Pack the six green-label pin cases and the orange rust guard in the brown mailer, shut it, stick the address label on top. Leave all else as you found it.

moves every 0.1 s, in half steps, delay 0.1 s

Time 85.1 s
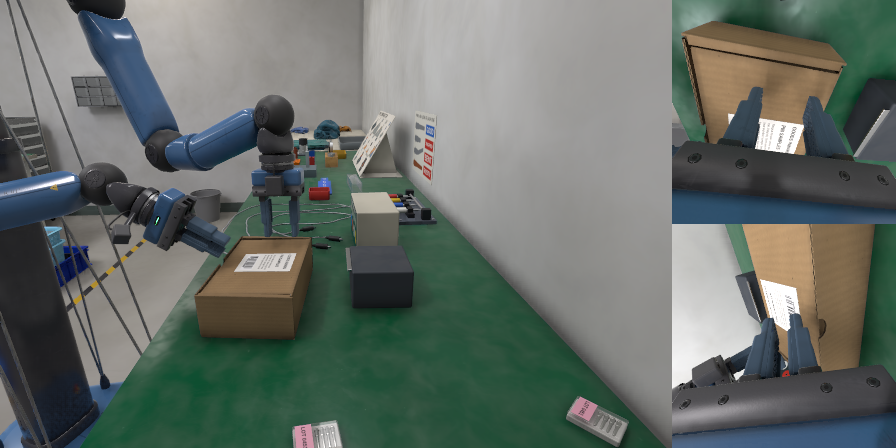C520 R445569402586550495450587503014e315544382 L470574423502600494600498494044e403534465

R455486441 L496516439509500498500
R480494475 L496522460
R497498497 L500522479500500500500
R501500501 L500516494
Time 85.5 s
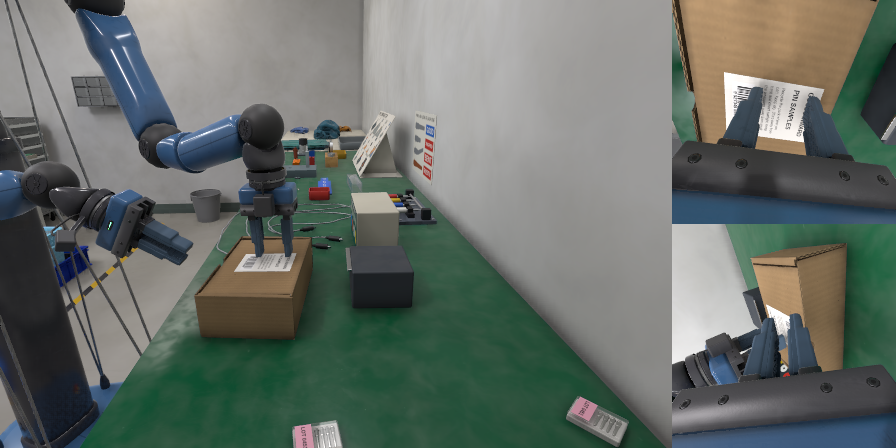C520 R437567392586550495450587503014e307542382 L469578411503600500600498494044e405531459

L500502494
L501490489
L500488476
L499502466
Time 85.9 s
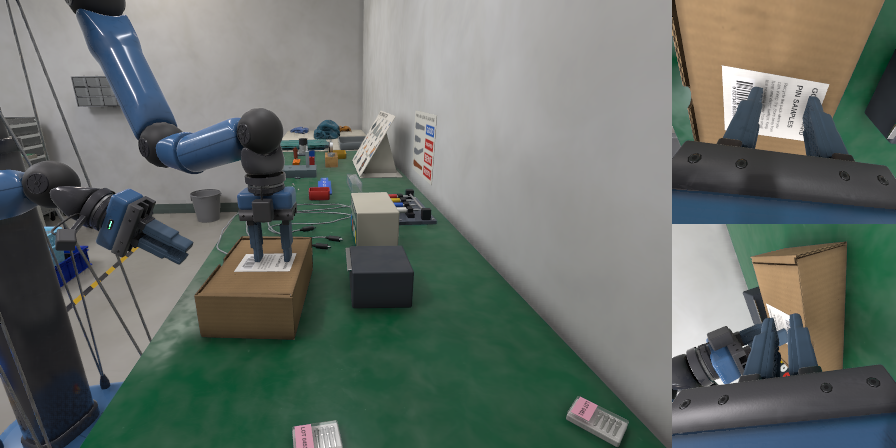C520 R437567393586550495450587503014e308542382 L469577409502600500600498494044e406531457

L497512470
L498510486
L494502497
L489490499
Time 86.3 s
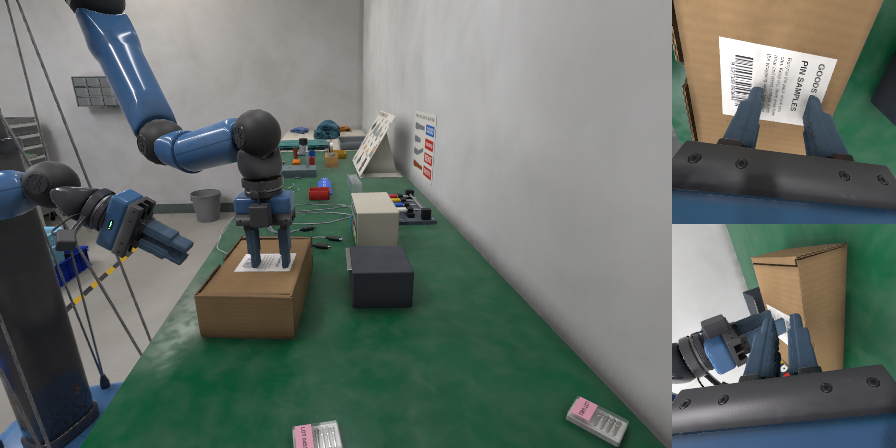C520 R437567393587550495450587503014e308542382 L469579405503600500600497494044e406529455

L479488500
L469502501
L470514503
L486512502
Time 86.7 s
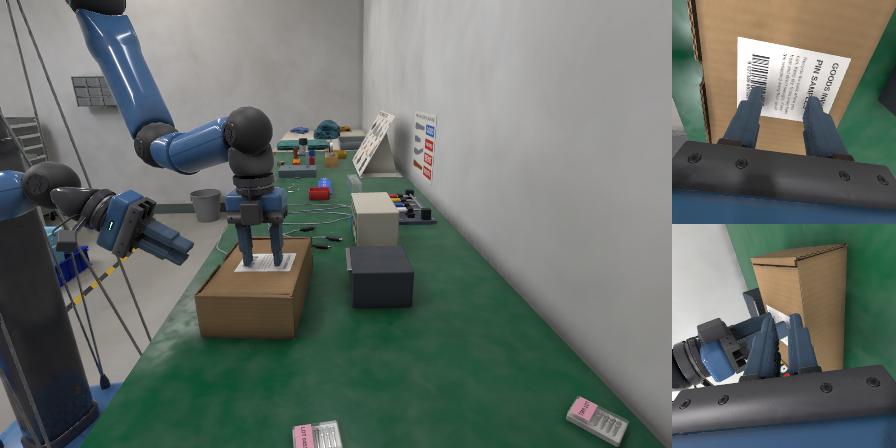C520 R437567392586550495450587503014e308542382 L464579405502600500600498493044e402532457

L497500506
L499488514
L503488524
L503502533
